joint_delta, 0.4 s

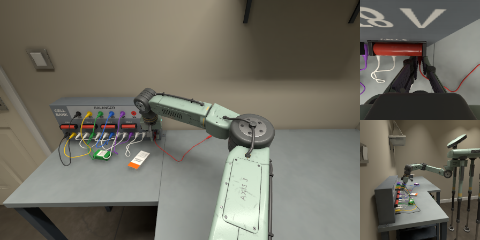R joints 16 106 -90 91 89 -79 59, 776 302 59, 33 10 -94, 30 -96 1, 10. Torso joints 566. Base. Camera 242 24 518, 82 23 -53, 27 -96 0

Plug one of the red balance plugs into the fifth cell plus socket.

R526508484564415566565490 B500500500
